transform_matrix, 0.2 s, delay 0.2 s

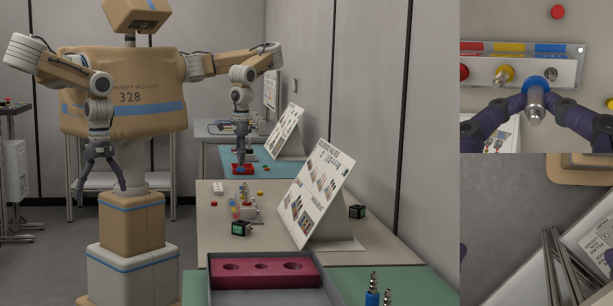R 298 -303 1017, 1 0 -100, 0 100 0, 126, tips 0 -74 146, 0 74 147. L 286 276 1024, 0 0 -100, -80 60 0, 11, tips 0 13 145, 0 -14 146. Base. Camera 1664 -1132 1426, -70 69 -19, 70 71 1
right matrix: -1.000 -0.001 0.006 0.298 -0.001 1.000 -0.001 -0.303 -0.006 -0.001 -1.000 1.017; gripper: 0.126; thumb: 0.000 -0.074 0.146; index: 0.000 0.074 0.147
left matrix: -0.597 -0.802 0.004 0.286 -0.802 0.597 -0.002 0.276 0.000 -0.005 -1.000 1.024; gripper: 0.011; thumb: 0.000 0.013 0.145; index: 0.000 -0.014 0.146
base: 0.000 0.000 0.000

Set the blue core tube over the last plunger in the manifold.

right matrix: -1.000 -0.001 0.007 0.298 -0.001 1.000 -0.002 -0.303 -0.007 -0.002 -1.000 1.017
left matrix: -0.341 -0.940 0.005 0.274 -0.940 0.341 0.004 0.301 -0.006 -0.003 -1.000 0.986; gripper: 0.000; thumb: 0.000 -0.007 0.136; index: 0.000 0.016 0.130
